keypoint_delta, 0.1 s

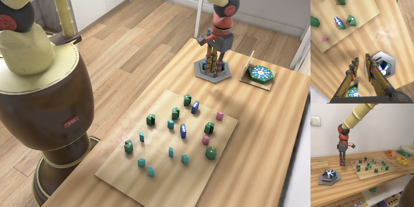R 235 671 797, 2 100 1, -48 0 88, 24. Camera 773, 0 74 68, 100 -1 0

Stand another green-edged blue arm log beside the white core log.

R468502442506500505489500492
